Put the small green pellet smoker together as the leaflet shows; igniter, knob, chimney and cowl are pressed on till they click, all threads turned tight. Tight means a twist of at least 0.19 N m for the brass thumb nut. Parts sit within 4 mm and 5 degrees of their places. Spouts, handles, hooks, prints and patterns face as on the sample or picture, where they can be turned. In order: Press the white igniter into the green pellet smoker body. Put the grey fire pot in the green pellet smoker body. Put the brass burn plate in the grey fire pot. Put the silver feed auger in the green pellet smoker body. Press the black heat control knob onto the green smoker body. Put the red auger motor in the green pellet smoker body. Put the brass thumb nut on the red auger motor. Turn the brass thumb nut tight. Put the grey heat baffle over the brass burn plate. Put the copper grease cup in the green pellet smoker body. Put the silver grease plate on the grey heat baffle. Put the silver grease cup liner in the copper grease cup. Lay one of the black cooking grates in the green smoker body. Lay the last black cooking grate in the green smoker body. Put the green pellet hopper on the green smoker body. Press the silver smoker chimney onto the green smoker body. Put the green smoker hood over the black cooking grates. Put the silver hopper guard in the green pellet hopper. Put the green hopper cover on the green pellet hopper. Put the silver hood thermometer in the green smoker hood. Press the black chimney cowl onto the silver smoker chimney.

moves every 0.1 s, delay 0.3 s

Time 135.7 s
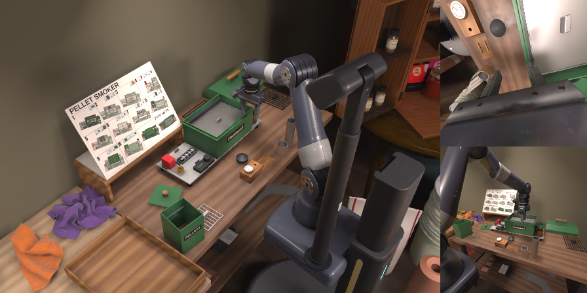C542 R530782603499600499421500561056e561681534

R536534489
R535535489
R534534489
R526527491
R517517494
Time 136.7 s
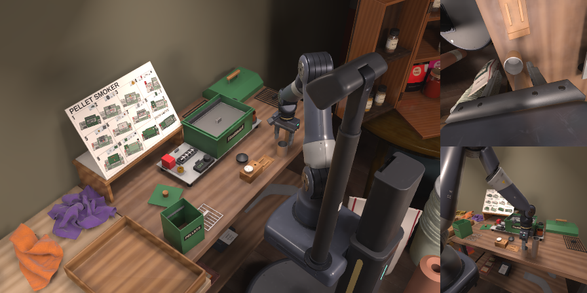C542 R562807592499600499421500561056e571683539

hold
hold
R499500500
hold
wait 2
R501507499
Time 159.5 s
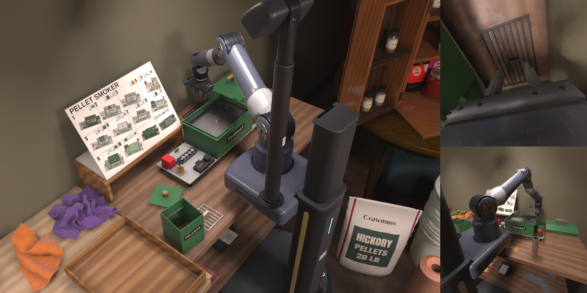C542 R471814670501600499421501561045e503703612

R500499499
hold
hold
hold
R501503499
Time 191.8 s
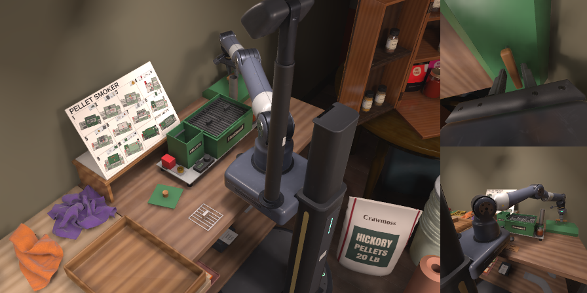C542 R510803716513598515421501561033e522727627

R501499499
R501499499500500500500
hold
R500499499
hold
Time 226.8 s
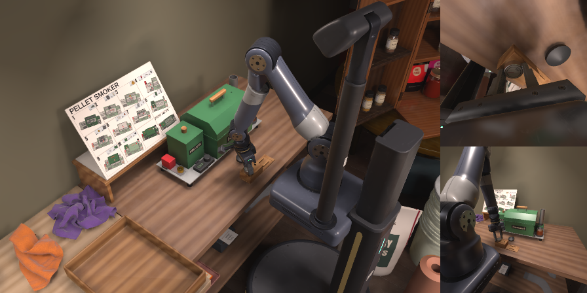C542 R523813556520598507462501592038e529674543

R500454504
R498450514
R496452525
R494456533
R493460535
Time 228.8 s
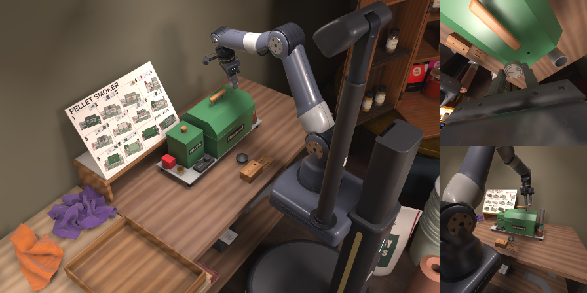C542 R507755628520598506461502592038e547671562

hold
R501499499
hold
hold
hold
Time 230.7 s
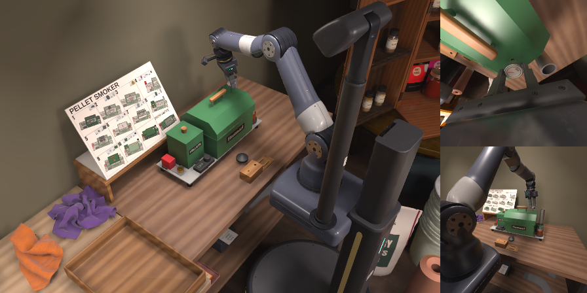C542 R506761634520598507461501592038e544676567

R501503499
R501506499
R501509500
R501510500
R501510500
R501508499
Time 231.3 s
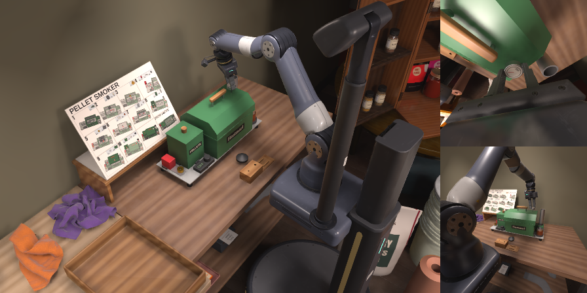C542 R506764634520598507461501592038e544677568

R501506499
R501504499
R501502499
hold
hold
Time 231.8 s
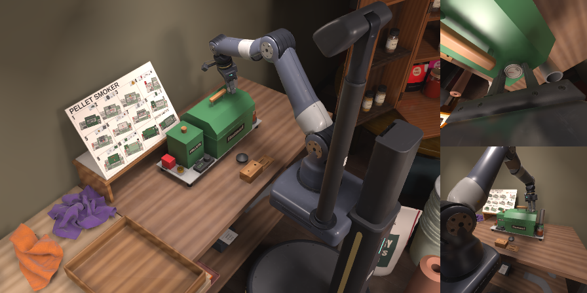C542 R506768634520598507461501592038e543678569

R501500500500501500510
R501500500500501500509
hold
hold
hold
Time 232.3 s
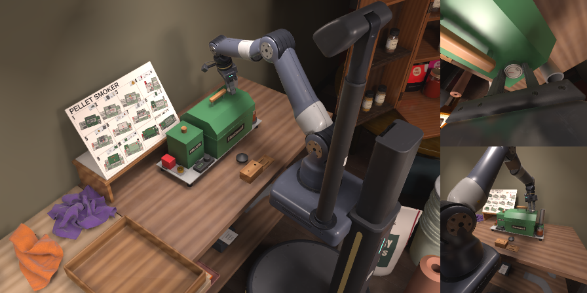C542 R506769634520598507462501592047e543679569

hold
R501491499
R502483497
R504481489500505502500
R506484478499512503519
R509491463499521504500
R511497451499528505500
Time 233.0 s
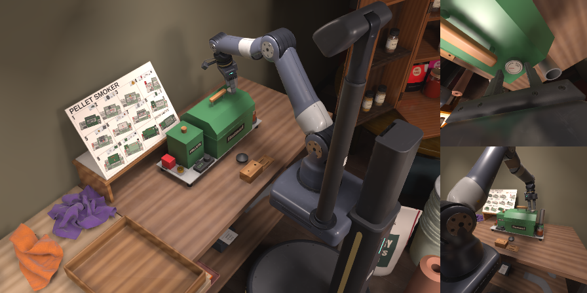C542 R506764633520598506465501594047e545676567

R513499446499530506500
R513502447500530507500
R512513450501529506500
R511523454501527505500
R509531459501524505500
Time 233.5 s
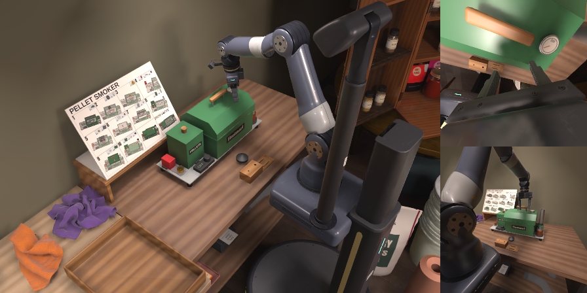C542 R511762611512599499507501600066e552665556

R509535464501522504500
R508540469501519503500
R506544475501515503500
R503548485501509502500
R501549495
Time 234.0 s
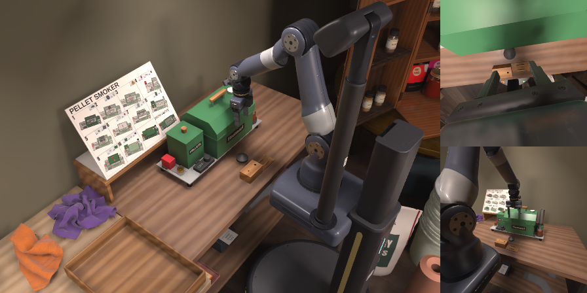C542 R517780586502600499554500584066e556659545

R501552499
R501549500
R501535500
R500522500
R500510500
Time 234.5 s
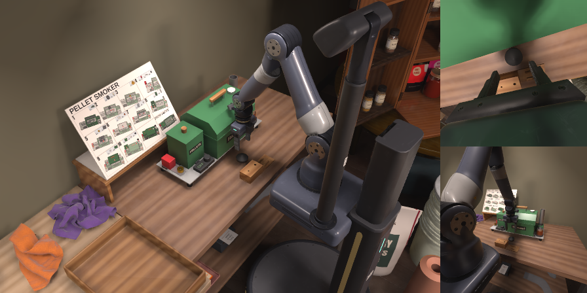C542 R518807582501600499561500579066e543671557

hold
R501499500
hold
hold
hold
R501505500
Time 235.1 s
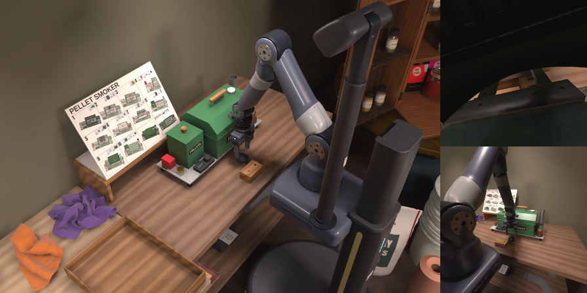C542 R517813582501600499561500579066e539675561

R501512501
R501518501
R501522500
R501518500
R500512500
R500506500
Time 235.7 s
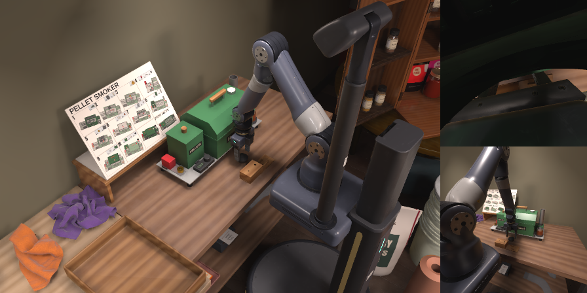C542 R518820582501600499561500579066e536680565

hold
hold
R501499499500500500460
R501499499500500500460
R501499500500500500460
R501499500500500500460
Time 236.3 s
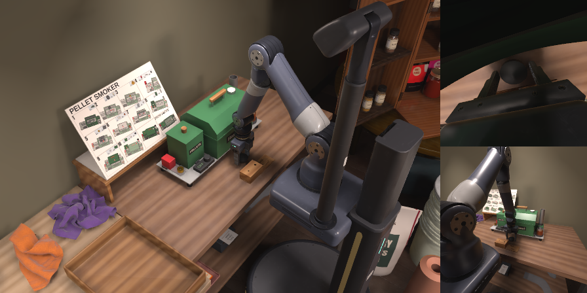C542 R518824582501600499561500579066e534683566

R501500500500500500490
R501500500500500500490
R501499500500500501490
hold
hold
R500500500
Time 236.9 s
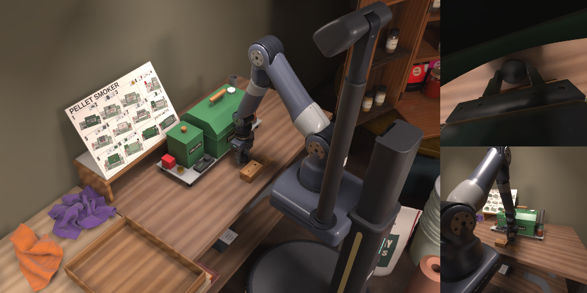C542 R518824582501600499561500579052e534683566

hold
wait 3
R501492499
R501482499
R501466500
R501452500
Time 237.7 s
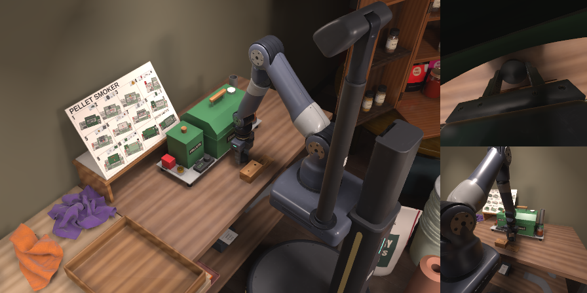C542 R518823582500600499561500579052e534683566

R502446499
R501445500
R501445501
R500446504
R499448514
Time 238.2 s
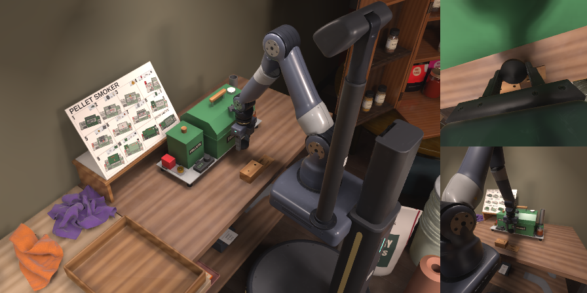C542 R518798582500600500561500579052e548666553

R498452524500501499500
R497456533
R496460537
R496462540
R496465541
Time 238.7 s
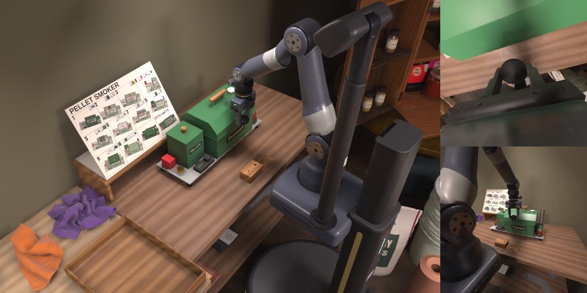C542 R516771592501600499561500579052e560658544

R495476546
R495488550
R494496554
R494499555
R494501554
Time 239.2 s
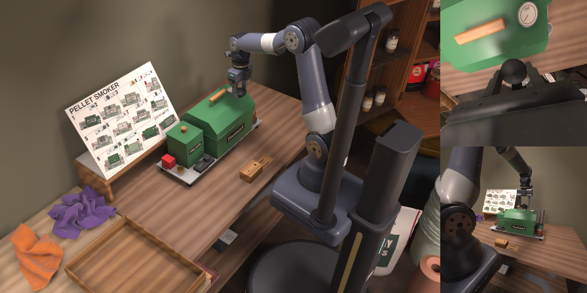C542 R514756616501600499561500579052e558662554

R494502554
R494508553
R494513550
R496514538
R498510524
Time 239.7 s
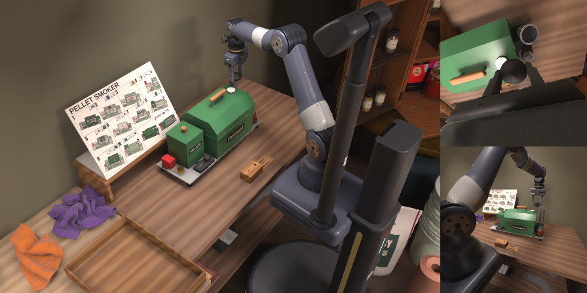C542 R510757646501600499561501579052e551679575

R499504511
hold
hold
hold
R500502499
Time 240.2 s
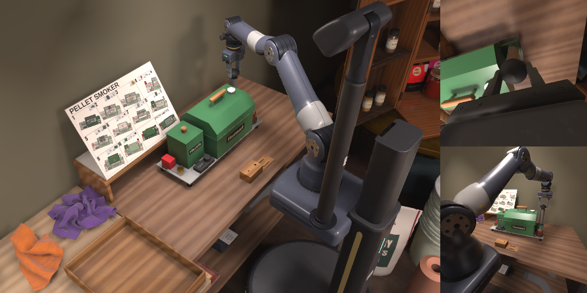C542 R509762658500600499561500579052e548691584

R500504499
R501506499
R501505499
R501503499
hold
hold
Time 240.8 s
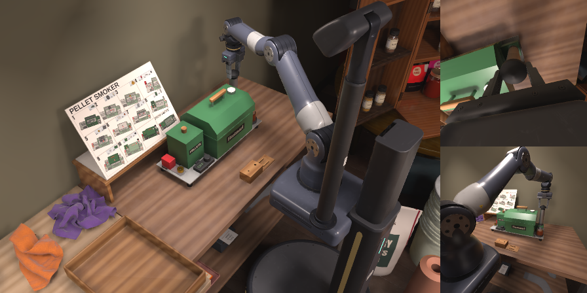C542 R509765658500600499561500579052e548691584

hold
R501504500
R501510500
R500512499
R500512499
R501515499
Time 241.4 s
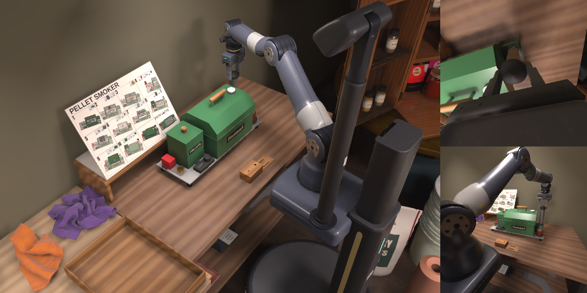C542 R509767658500600499561500579052e548692585

R501518500
R501521500
R501522499
hold
R501522499498500499500
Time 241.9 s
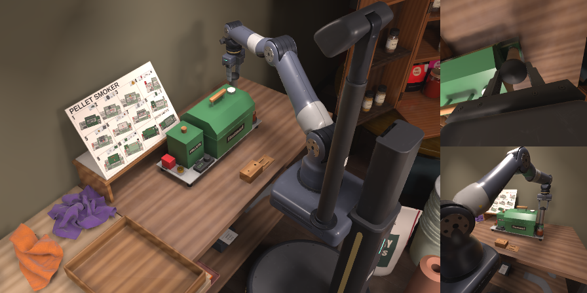C542 R509767658500600500561500579052e548692585

hold
hold
R501516499
R501509499
R501503499
R501497499
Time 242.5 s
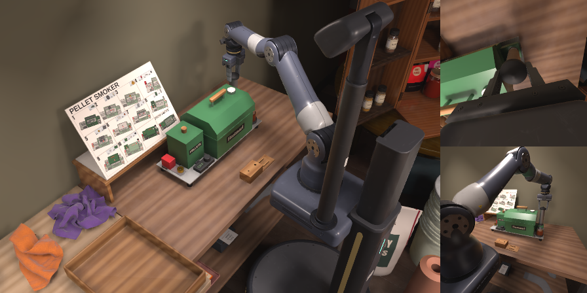C542 R509768658499600500561500579052e548692585

R501496499
hold
hold
R501496499500500500510
R501496499500500500509
hold
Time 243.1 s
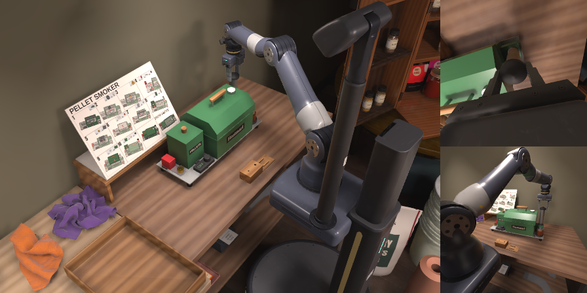C542 R509768658500600499561500579052e548692585

hold
hold
hold
hold
hold
